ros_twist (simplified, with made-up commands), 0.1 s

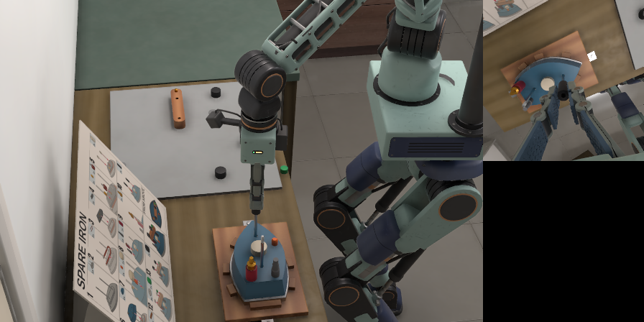R 376 358 956, 0 -1 -100, -6 -100 1, 16. Base. Camera 420 1418 1988, -1 -75 -66, -100 1 1

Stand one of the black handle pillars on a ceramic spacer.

twist: {linear: {x: 0.001, y: 0.000, z: -0.014}, angular: {x: 0.00, y: 0.00, z: 0.00}}
gripper: {position: 0.007}
cmd_vel: {linear: {x: 0.000, y: 0.000}, angular: {z: 0.00}}
